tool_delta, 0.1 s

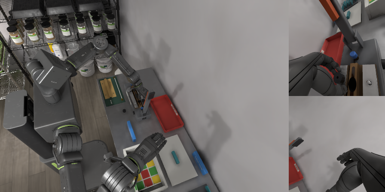R 67 636 243, 33 87 38, 57 -50 65, 81, tips 13 -10 103, 18 89 104, 3 90 105, -11 90 102, -24 88 86. L 62 1045 734, -2 100 1, -87 -2 49, 31, tips 13 -17 104, 20 -60 105, 5 -61 105, -9 -34 53, -18 -33 48. Base. Camera 1978, 5 80 59, 100 -7 0

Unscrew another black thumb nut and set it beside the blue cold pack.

R501500500500500500500 L498499499502500539503t500502500i500500500m500500500r500500501l501500500 B500500500
